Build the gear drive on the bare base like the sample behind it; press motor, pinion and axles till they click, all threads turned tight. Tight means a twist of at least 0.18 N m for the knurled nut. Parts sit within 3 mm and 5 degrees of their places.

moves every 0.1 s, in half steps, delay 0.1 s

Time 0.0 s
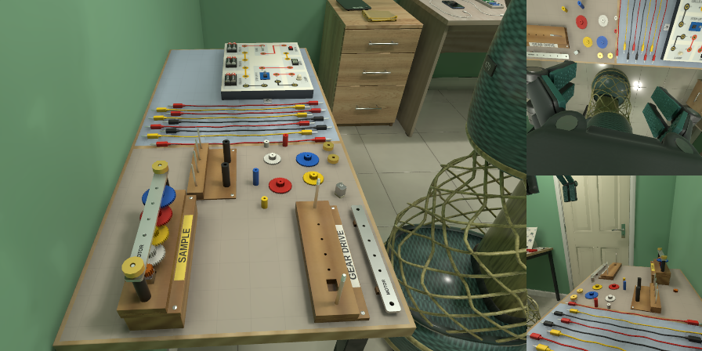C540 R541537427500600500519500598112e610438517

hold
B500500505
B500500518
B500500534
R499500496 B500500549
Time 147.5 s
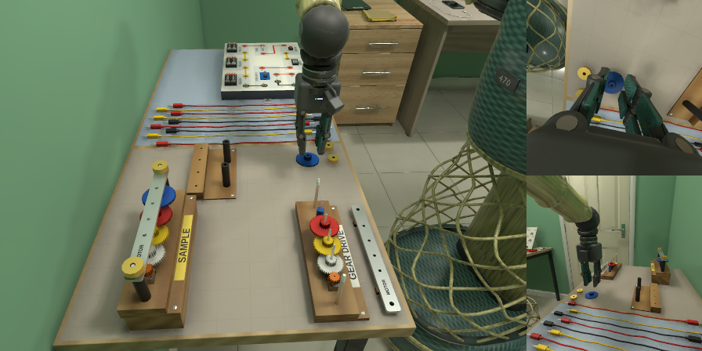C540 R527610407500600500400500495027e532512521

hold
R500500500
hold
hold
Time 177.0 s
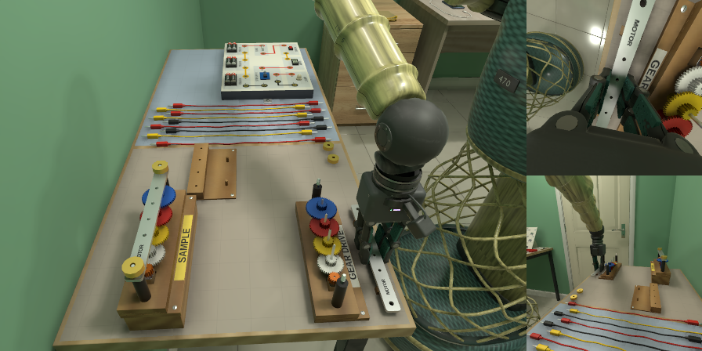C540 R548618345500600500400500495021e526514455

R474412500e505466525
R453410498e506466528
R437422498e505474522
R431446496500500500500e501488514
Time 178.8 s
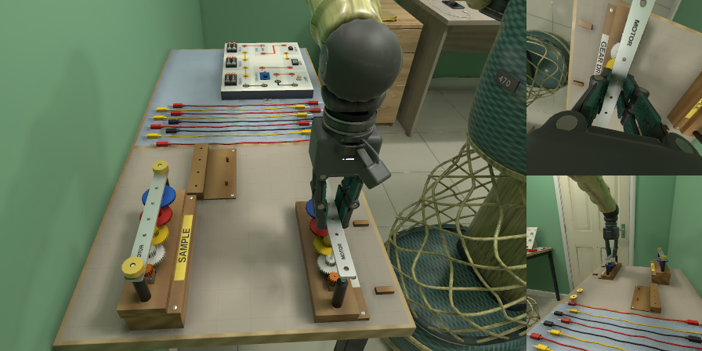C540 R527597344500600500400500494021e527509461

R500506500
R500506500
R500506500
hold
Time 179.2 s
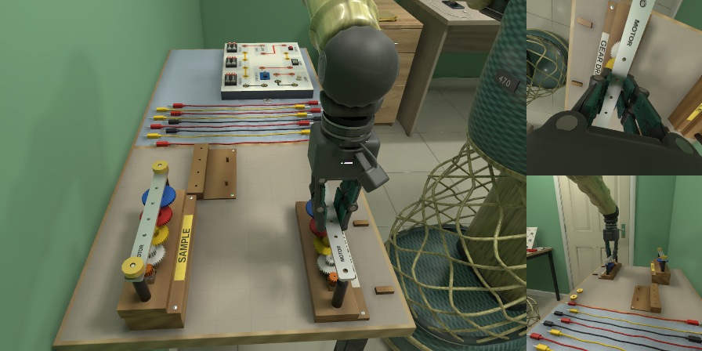C540 R527599344500600500400500494021e527510461

hold
R501508498e496512502
R501516498
R501520498
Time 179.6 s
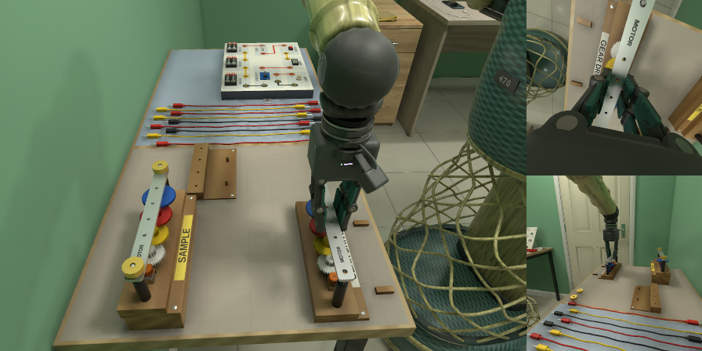C540 R527599344500600500400500494021e527511461

R501526498
R500528500
R500532500
hold
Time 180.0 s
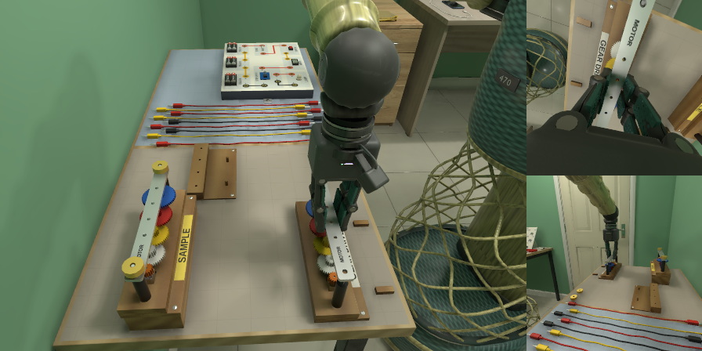C540 R527599344499600500400499494021e527510461

hold
hold
R500514500
R501502498
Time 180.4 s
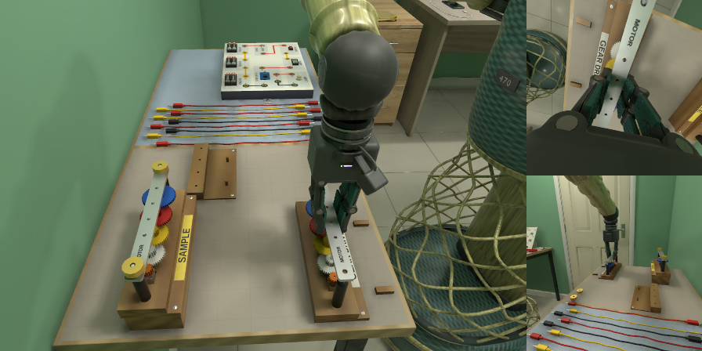C540 R527600344500600500400500494021e526511461

R501494498
R501488498
R501488498
R501494498500502500500
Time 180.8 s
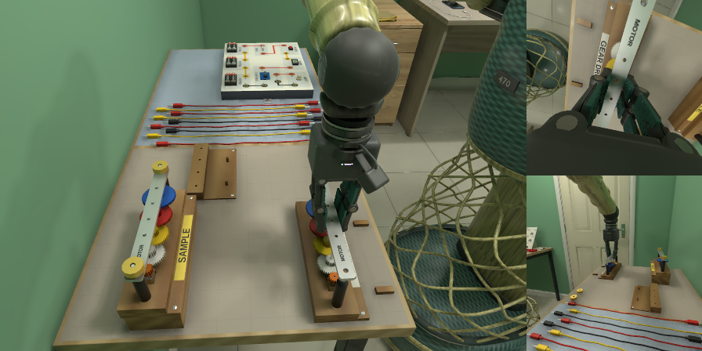C540 R527598344500600500400500494021e527509461

hold
R498502499e496508502
R500504500
R500506500
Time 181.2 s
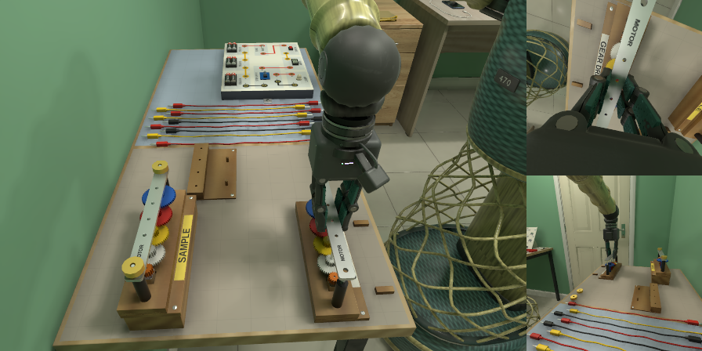C540 R527598344500600500400500495021e527510461

R501508498
R501506498
R500504500
hold
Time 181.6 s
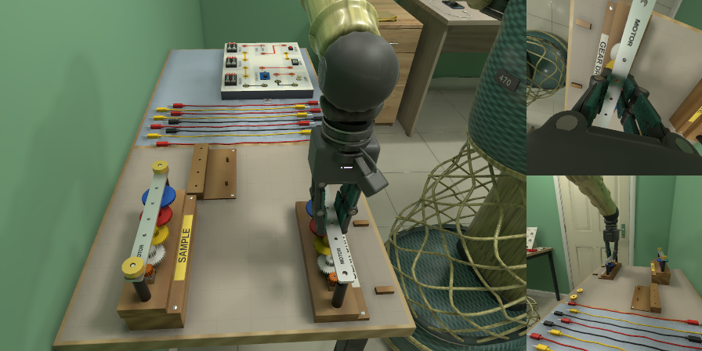C540 R527600344500600500400500495021e526511460

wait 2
R500502500
R500504500
R500506500
R502506501
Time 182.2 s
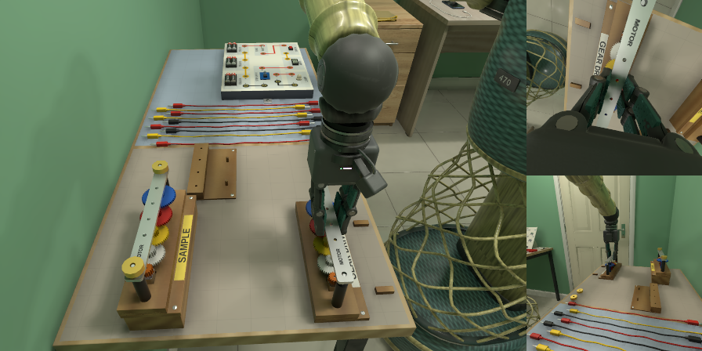C540 R527601344500600500400500495021e526511460

hold
R500500500
hold
hold
R500506500
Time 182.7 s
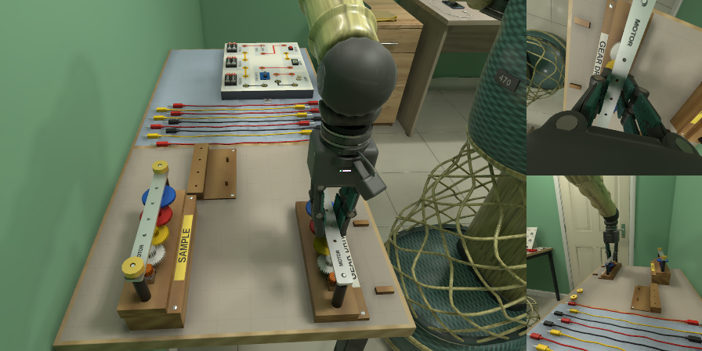C540 R527601344500600500400500495021e526511460

R500512500
R500514500
R500512500
R500508500
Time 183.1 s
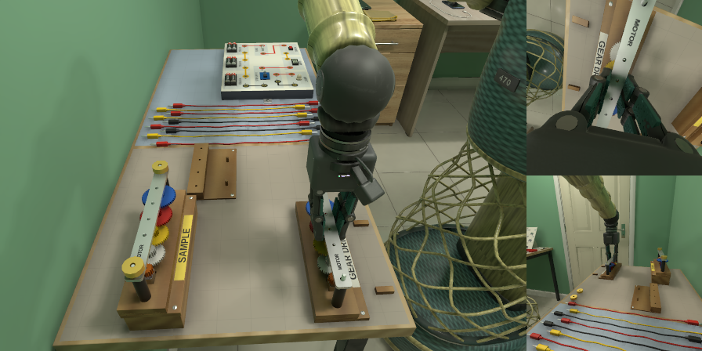C540 R527604344500600500400500495021e526512460

R502506501
hold
hold
R500500500500500500500
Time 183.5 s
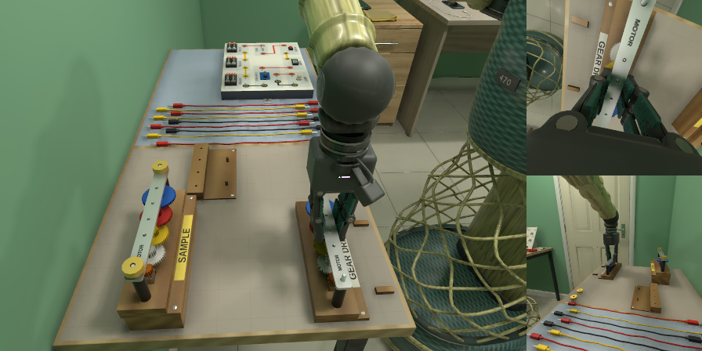C540 R527604344500600500400500495021e526512460

hold
hold
hold
R500500500500500500510
hold
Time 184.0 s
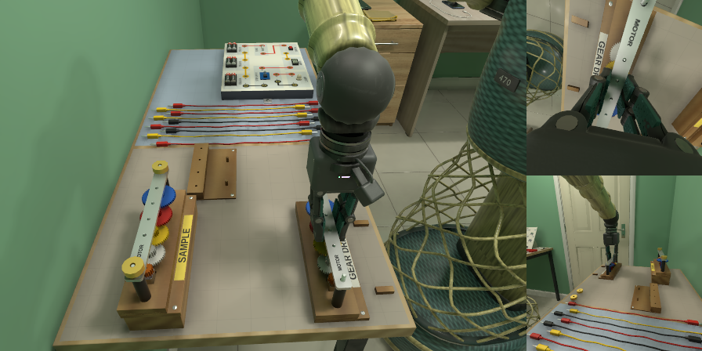C540 R527604344500600500400500495021e526512460

hold
hold
R500496500
R500486500
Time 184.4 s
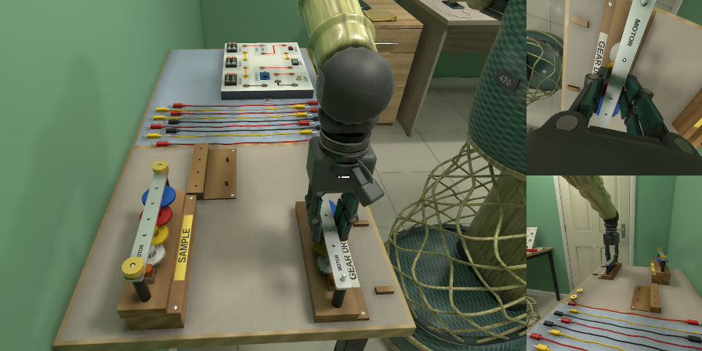C540 R527604344500600500400500495031e526512460

R502470501
R502448501e506476508
R504438508e506474518
R507448529e505472535
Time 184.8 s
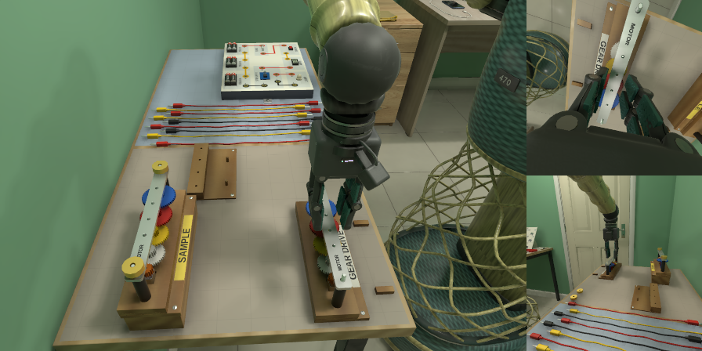C540 R527594345500600500400500495031e527507462

R513470554501500498507e503476554
R518488579e501482575
R522504593e499490590
R521518597500500500500e499498592
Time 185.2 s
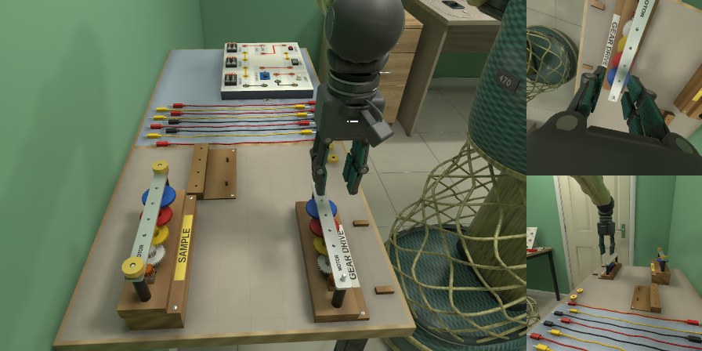C540 R531590361500600500400500495038e528503478

R521526597e502502589
R522530596e504504586
R521532595e506508585
R521536595e509512584
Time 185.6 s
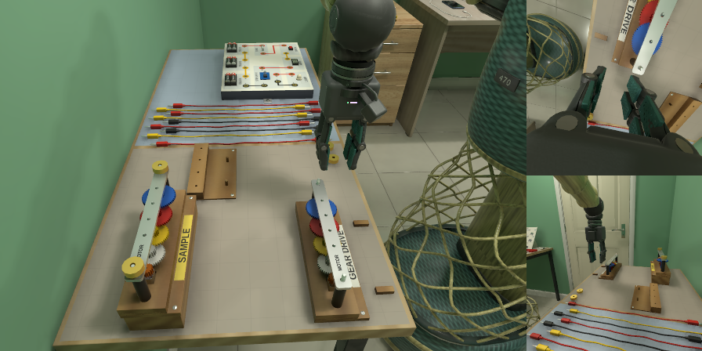C540 R536597382500600499400499495038e529504498

R521538592e511514581
R522538587e512516577
R518534579e513516570
R514532565e511514556
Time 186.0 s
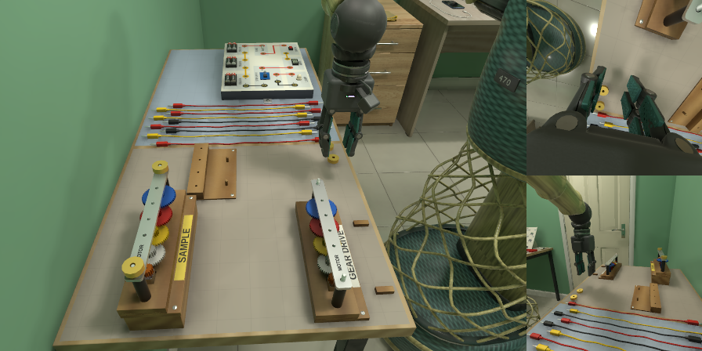C540 R540605402500600499400500495038e531507515

R512526549e510512539
R507518529e505510525
R504512514
R501508506
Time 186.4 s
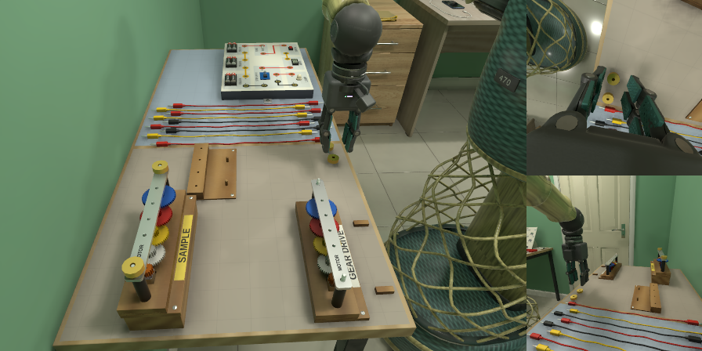C540 R542609409500600499400500495038e533509522

hold
R500502500
hold
R501500498
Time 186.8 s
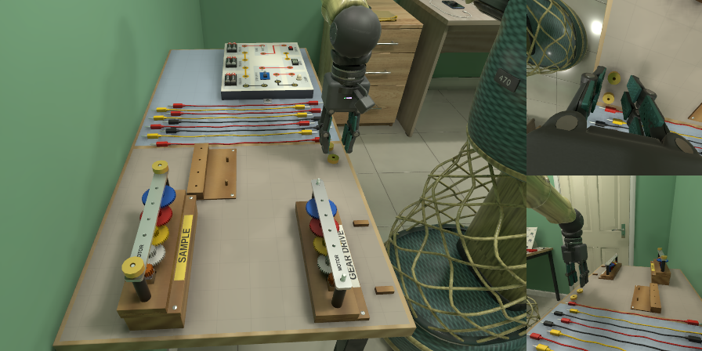C540 R542610410500600500400500495038e533510522

hold
hold
R500510500
R500522500
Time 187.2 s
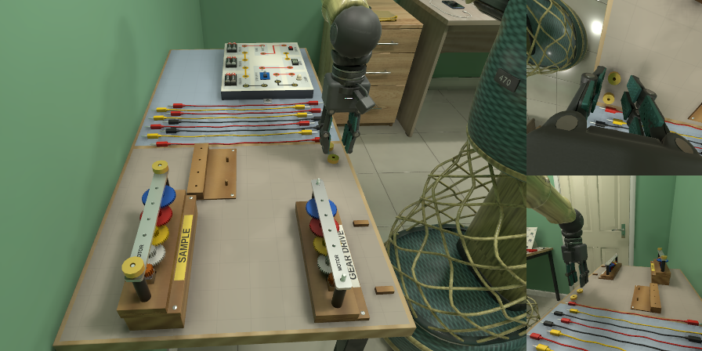C540 R542611409500600500400500495038e532510522

R500536497
R500540497e488528493
R500532500e491524495
R502520501
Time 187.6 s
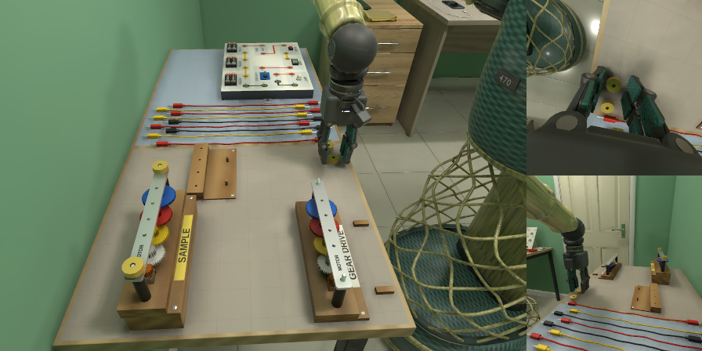C540 R542619409500600500400500495038e530514520

R501510498
R501504498
hold
R502500501500500500462
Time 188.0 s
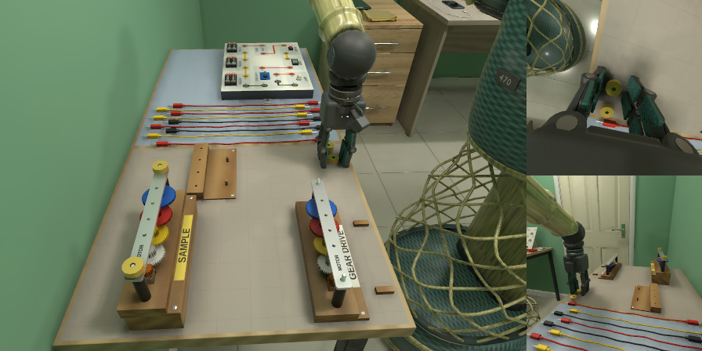C540 R542620409500600500400500495038e530515520

hold
hold
hold
hold
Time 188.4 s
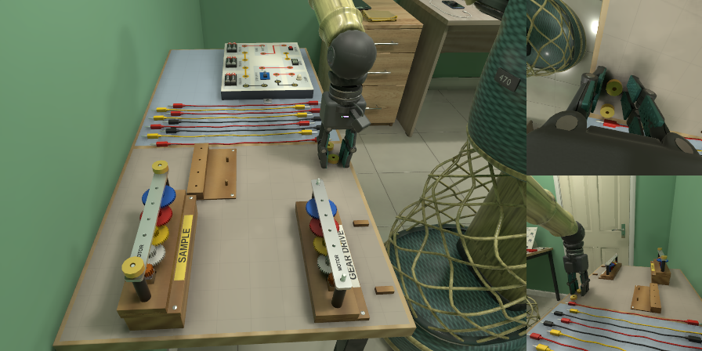C540 R542620409500600500400500495022e530515520

hold
hold
hold
R500486497
R499470492
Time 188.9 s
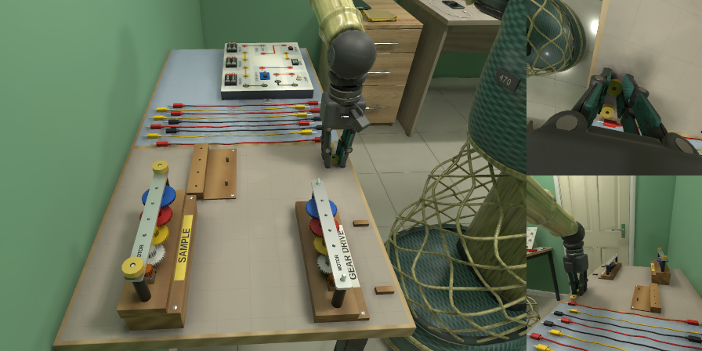C540 R542620409500600500400500495020e530514520

R496450473e503476484
R494436451e499472466
R490436430e494470441
R489446416e490474427
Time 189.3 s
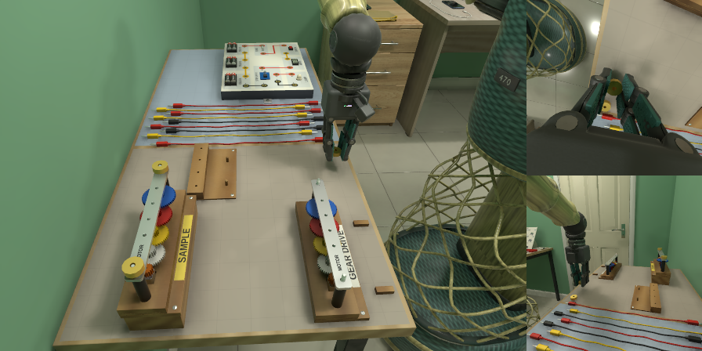C540 R541608402500600500400500495020e530508512

R486456406e489480416
R486464403e490486411
R486468401e491490410
R486472401e492494411
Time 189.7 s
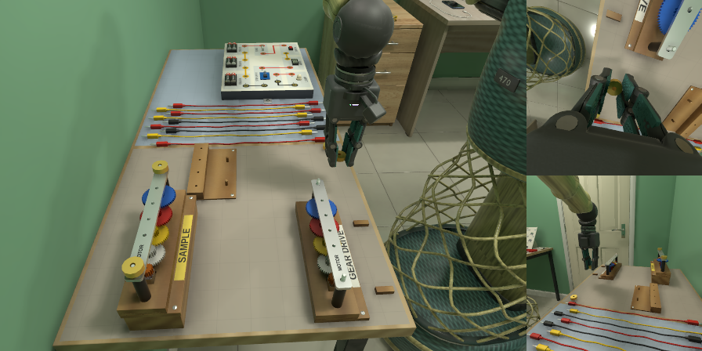C540 R538599381500600500400500495020e528504493

R487476399e495498408
R487482399e498502408
R485484398e501506408
R485486398e503508407
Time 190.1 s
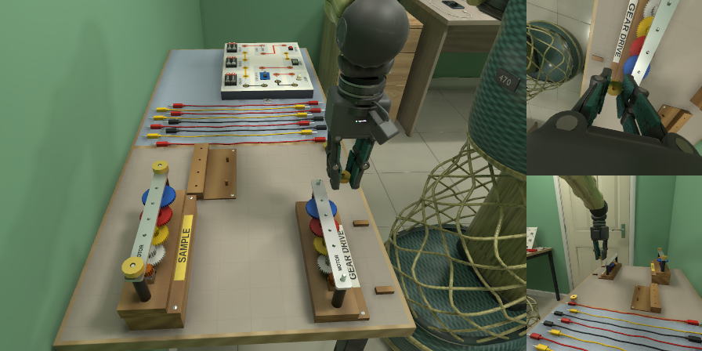C540 R535594358500600500400500495020e527505472

R484490399e506510407
R486492401e511512408
R486496401e513516408
R486500406e514520413
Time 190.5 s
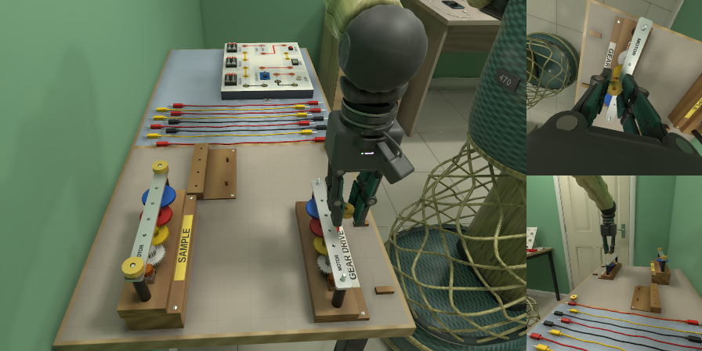C540 R531592336500600500400501495020e529508451

R488506420e514520426
R489510437e512518440
R493510461
R495512481
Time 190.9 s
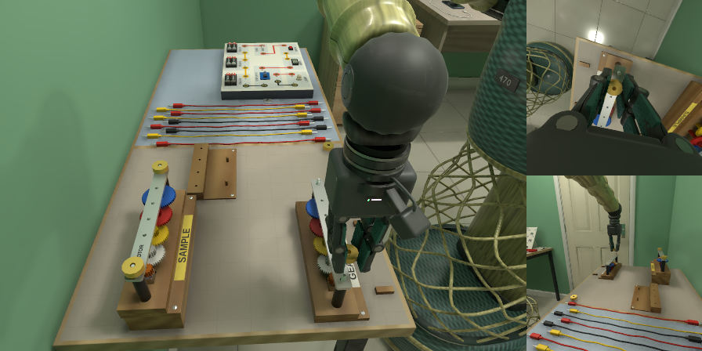C540 R529593319500600500400500495020e532511437

R498510493
R500506500
hold
R499500502
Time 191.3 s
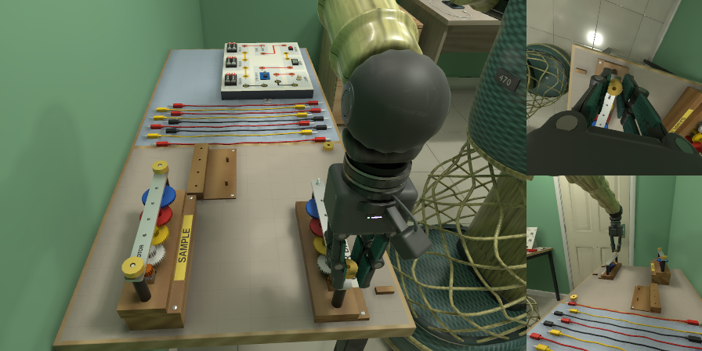C540 R529595318500600500400500495020e532512436

hold
hold
R500504500
R502508501
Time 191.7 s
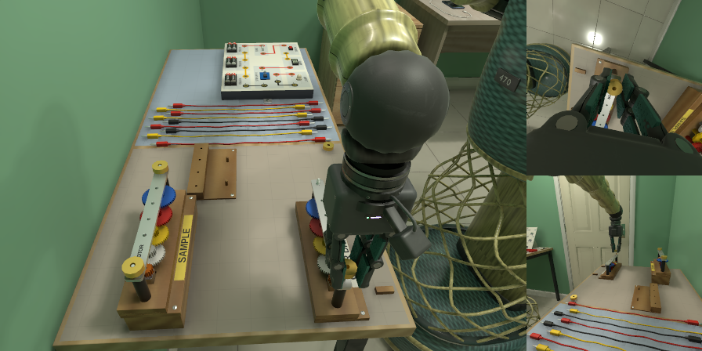C540 R529595318500600500400500495020e532512436

R502508501
R500506500
R500506500
R500506500
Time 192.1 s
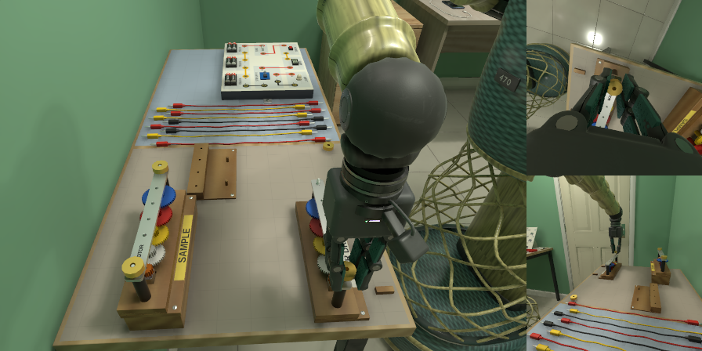C540 R529597318500600500400500495020e532513436

hold
hold
hold
R500500500500458500506e493520502
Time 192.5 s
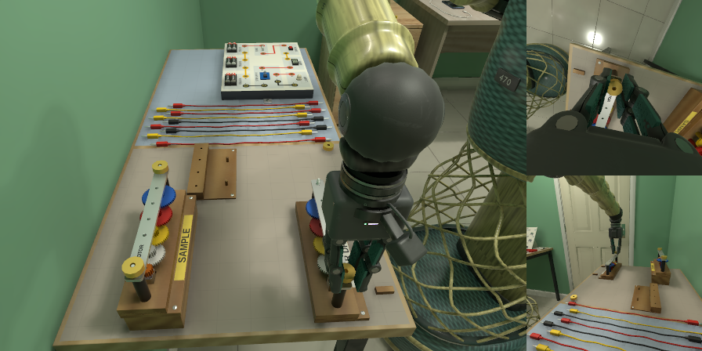C540 R529598318500600500400500495020e532513436

R500500500500414500500
R500500500500398500500e491528505
R500500500500398500500e491528505
R500500500500398500500e492526504
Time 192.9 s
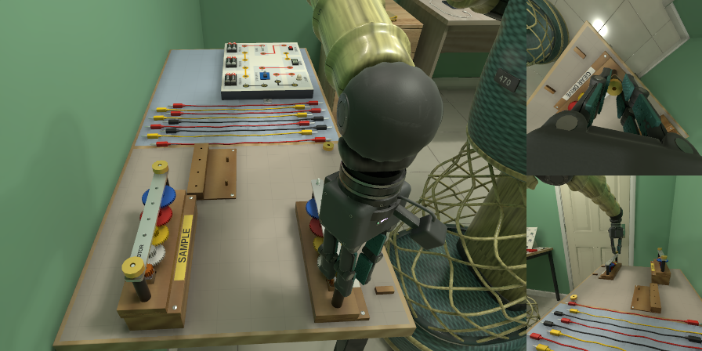C540 R529598318500600500428500431021e530519437

R500500500502398501500e493526502
R500500500500398503500
R500500500499396502500e495520503
R502500501500396500500e493524505
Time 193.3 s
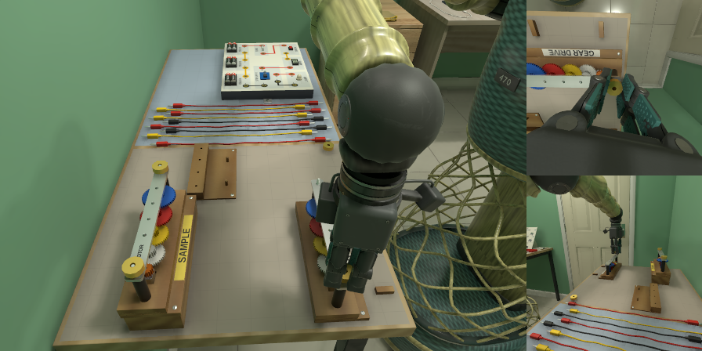C540 R529597318500600500498500400021e529524438

R500502500500408500500
R500504500500456500500
R500508500500514500500e498508499
R500506500500560500500e500502500
